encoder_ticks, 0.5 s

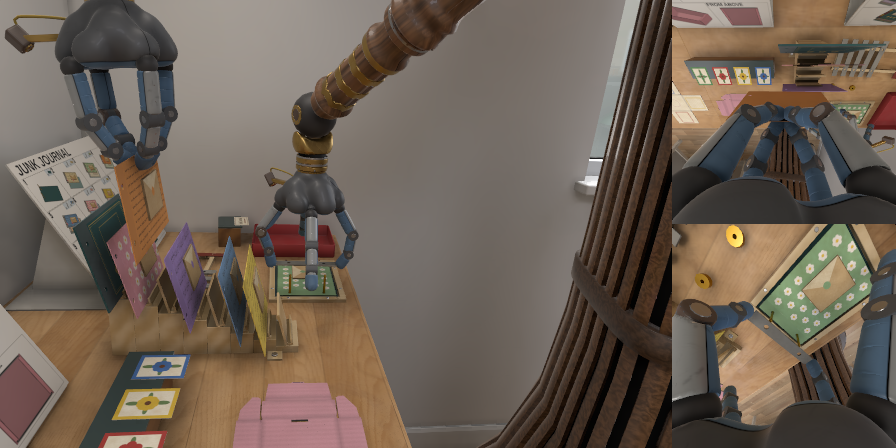R joints -74 81 127 110 114 59 -62, 508 -40 82, 1 0 -100, -96 -29 -1, 117, tips 0 -68 179, 140 0 163, 0 68 179, -140 0 162. L joints 45 104 -115 100 -73 66 19, 668 261 321, -10 -3 -99, 88 -47 -7, 1, tips 0 11 177, 11 1 178, 0 -10 178, -10 0 178. Torso joints 508. Base. Camera 317 799 434, 15 -94 -30, -98 -18 6
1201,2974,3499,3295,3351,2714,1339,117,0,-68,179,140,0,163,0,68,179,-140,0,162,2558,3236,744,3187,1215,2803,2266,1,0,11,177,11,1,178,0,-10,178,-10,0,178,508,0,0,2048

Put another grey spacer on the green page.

1197,2976,3502,3298,3349,2714,1342,102,0,-67,179,143,0,161,0,66,179,-141,0,161,2559,3236,744,3188,1215,2803,2267,0,-2,-6,166,-14,-5,161,1,25,150,20,-1,156,508,0,0,2048
